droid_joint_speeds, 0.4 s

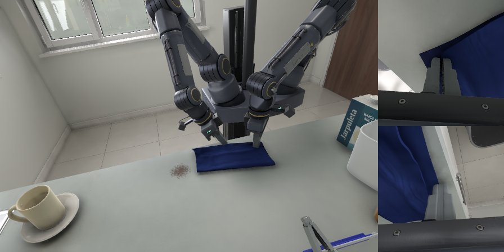R joints 44 20 16 122 10 38 -117, 349 -268 17, 11 49 -86, -98 21 0, 0. L joints -34 63 20 80 -37 60 -60, 399 -161 17, 0 1 -100, 76 -66 -1, 3. Torso joints 496. Camera 903 -453 497, -82 10 -56, 20 97 -12

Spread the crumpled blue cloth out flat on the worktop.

[0.00, 0.00, 0.00, 0.00, 0.00, 0.00, 0.00, 1.00, -0.01, -0.04, -0.01, 0.07, -0.03, -0.08, 0.04, 1.00, 0.000]
